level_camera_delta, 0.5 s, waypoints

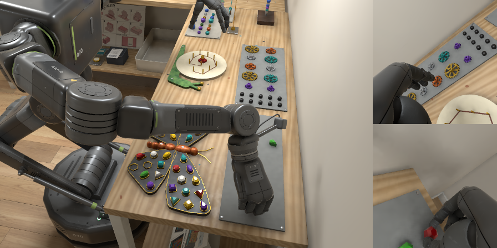R 161 656 399, 0 100 0, 33 0 -94, 5, tips 15 32 124, 15 61 125, 6 44 72, -10 40 63, -21 39 57. L 75 506 1013, 0 100 0, -98 0 20, 96, tips 15 12 123, 21 -106 124, 4 -106 125, -13 -107 122, -28 -104 102. Base. Camera 1467, 0 69 72, 100 0 0

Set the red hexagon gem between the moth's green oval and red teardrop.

R419478543500500500495t500507498i501493498m500500495r500501496l500501497 L500500500 B500500500
